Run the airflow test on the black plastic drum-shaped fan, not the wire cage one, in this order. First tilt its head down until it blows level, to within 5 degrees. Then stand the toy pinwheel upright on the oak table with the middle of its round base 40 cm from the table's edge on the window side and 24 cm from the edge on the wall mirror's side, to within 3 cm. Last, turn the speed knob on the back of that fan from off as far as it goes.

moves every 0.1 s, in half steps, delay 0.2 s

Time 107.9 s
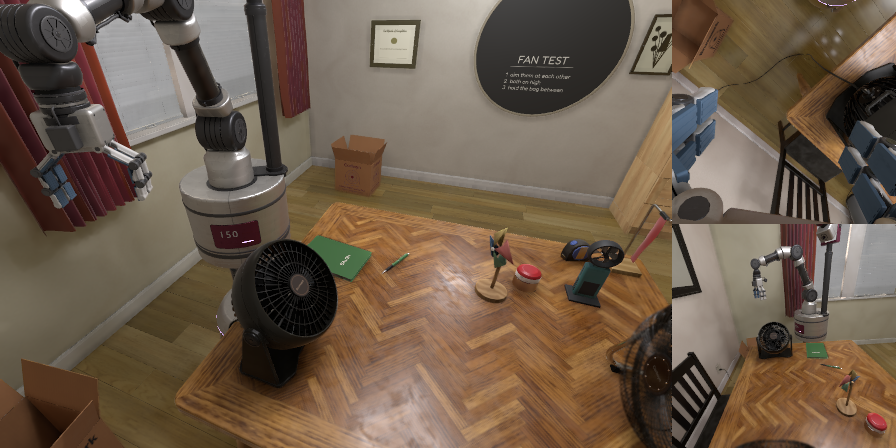C533 R396568382500600500598500518120e409488461

R545502496490510501460
R576504495482516503460
R594504494476522505460
R610506491475526506460
R616506489474526504460
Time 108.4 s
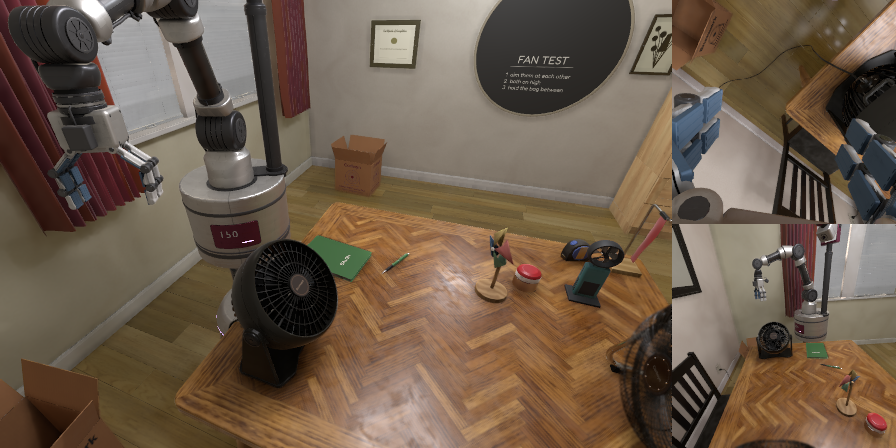C533 R404568381499600494599502512111e412486465

R616506489474526504460
R616508489472526505460
R616508489472526505500
R616510489472526505500
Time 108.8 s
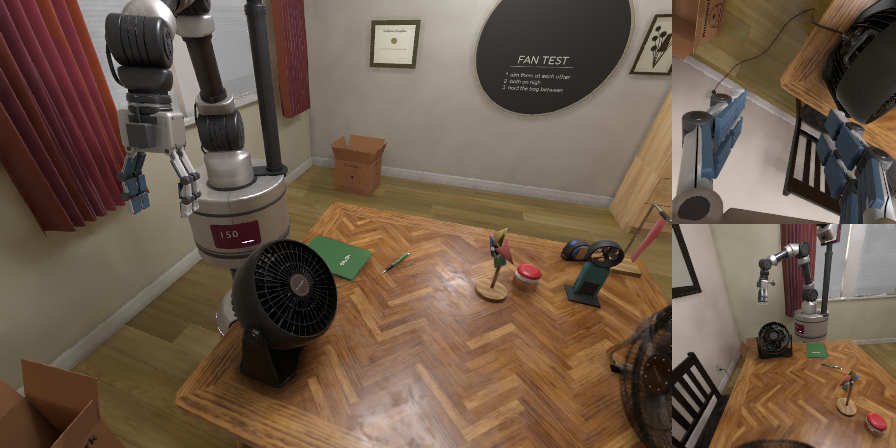C533 R423569379493598480600506496079e418485471

R614510490472526505500
R616512489472526505500
R616514489474526504500
R613518488474528504500
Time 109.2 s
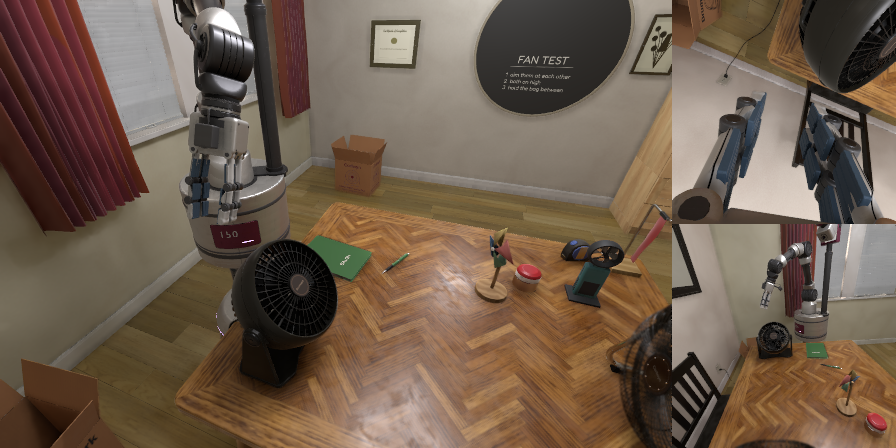C533 R448571377482591462596508475044e426485471

R613520488471528503500
R613522488471526503500
R612528488472526505500
R608534485472526505500
